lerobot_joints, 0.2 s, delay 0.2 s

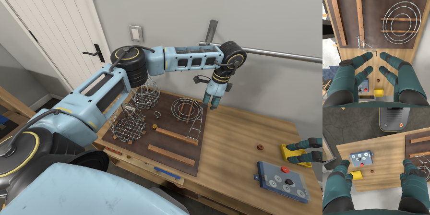R joints 110 71 -90 121 105 -103 -39, 387 -275 348, 0 0 -100, 0 100 0, 112, tips 19 -66 131, 19 66 131, -19 66 131, -19 -66 131. L joints 94 13 -91 70 -87 91 66, 537 31 263, 0 0 -100, 99 17 0, 14, tips 19 15 131, 19 -15 131, -19 -15 131, -19 15 131. Torso joints 768. Base. Head 30 50. Camera 121 37 664, 55 32 -77, 50 -87 0
{"right_j1.pos": 109.9, "right_j2.pos": 71.4, "right_j3.pos": -90.0, "right_j4.pos": 120.9, "right_j5.pos": 105.4, "right_j6.pos": -102.8, "right_j7.pos": -38.7, "right_grip.pos": 100, "right_thumb_x.pos": 18.6, "right_thumb_y.pos": -65.9, "right_thumb_z.pos": 131.1, "right_index_x.pos": 18.6, "right_index_y.pos": 65.7, "right_index_z.pos": 131.2, "right_middle_x.pos": -18.6, "right_middle_y.pos": 65.7, "right_middle_z.pos": 131.2, "right_ring_x.pos": -18.6, "right_ring_y.pos": -65.7, "right_ring_z.pos": 131.2, "left_j1.pos": 93.9, "left_j2.pos": 13.1, "left_j3.pos": -90.6, "left_j4.pos": 69.8, "left_j5.pos": -86.7, "left_j6.pos": 91.5, "left_j7.pos": 66.4, "left_grip.pos": 13, "left_thumb_x.pos": 18.6, "left_thumb_y.pos": 15.1, "left_thumb_z.pos": 131.4, "left_index_x.pos": 18.6, "left_index_y.pos": -15.2, "left_index_z.pos": 131.3, "left_middle_x.pos": -18.6, "left_middle_y.pos": -15.2, "left_middle_z.pos": 131.1, "left_ring_x.pos": -18.6, "left_ring_y.pos": 14.6, "left_ring_z.pos": 131.1, "t1.pos": 768.1, "forward.pos": 0.0, "left.pos": 0.0, "turn_left.pos": 0.0, "pan.pos": 30.0, "tilt.pos": 50.0}

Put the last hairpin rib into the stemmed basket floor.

{"right_j1.pos": 109.9, "right_j2.pos": 71.4, "right_j3.pos": -90.0, "right_j4.pos": 120.9, "right_j5.pos": 105.4, "right_j6.pos": -102.8, "right_j7.pos": -38.7, "right_grip.pos": 100, "right_thumb_x.pos": 18.6, "right_thumb_y.pos": -65.8, "right_thumb_z.pos": 131.2, "right_index_x.pos": 18.6, "right_index_y.pos": 65.7, "right_index_z.pos": 131.2, "right_middle_x.pos": -18.6, "right_middle_y.pos": 65.7, "right_middle_z.pos": 131.2, "right_ring_x.pos": -18.6, "right_ring_y.pos": -65.7, "right_ring_z.pos": 131.2, "left_j1.pos": 93.5, "left_j2.pos": 13.2, "left_j3.pos": -90.8, "left_j4.pos": 70.1, "left_j5.pos": -87.0, "left_j6.pos": 91.0, "left_j7.pos": 66.6, "left_grip.pos": 7, "left_thumb_x.pos": 18.6, "left_thumb_y.pos": 9.1, "left_thumb_z.pos": 131.4, "left_index_x.pos": 18.6, "left_index_y.pos": -9.3, "left_index_z.pos": 131.3, "left_middle_x.pos": -18.6, "left_middle_y.pos": -10.2, "left_middle_z.pos": 131.1, "left_ring_x.pos": -18.6, "left_ring_y.pos": 9.6, "left_ring_z.pos": 131.1, "t1.pos": 768.1, "forward.pos": -0.2, "left.pos": -0.1, "turn_left.pos": 0.0, "pan.pos": 29.9, "tilt.pos": 50.0}
